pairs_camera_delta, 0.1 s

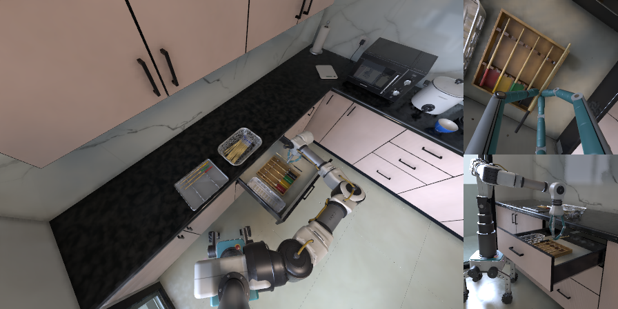R 434 53 1165, 1 51 86, 71 -61 35, 4, tips 0 -11 199, 5 5 199, -5 5 198. Base. Camera 1162, -1 -50 -87

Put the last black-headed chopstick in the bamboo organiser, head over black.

position x=+1 y=+26 z=+47 rotation rx=+0.3 ry=+0.1 rz=-0.1 grip=-4 thumb thumb_x=+0 thumb_y=+7 thumb_z=-2 index index_x=-4 index_y=-5 index_z=-2 middle middle_x=+5 middle_y=-5 middle_z=-2 | base forward=+0 left=+0 turn_left=+0.0
